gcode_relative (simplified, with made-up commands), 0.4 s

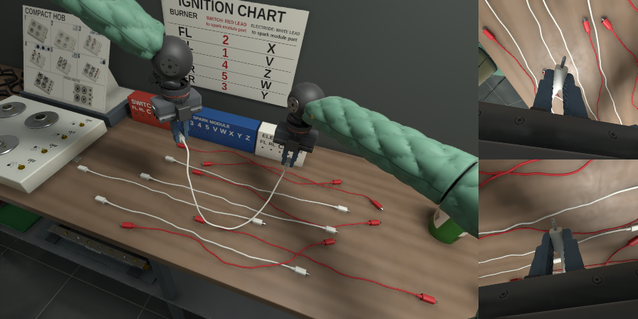R 800 -313 151, 1 0 -100, -6 -100 0, 14. L 696 -19 240, 0 1 -100, 78 -63 -1, 14. Base. Camera 231 -292 663, 71 16 -69, 29 -96 7

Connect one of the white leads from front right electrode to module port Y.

T1 G91 G1 X31.5 Y-33.3 Z-10.9 A-0.5 B-0.1 C0.8 S0.5
T2 G91 G1 X97.0 Y-33.0 Z-70.6 A0.1 B-0.1 C-24.7 S0.0
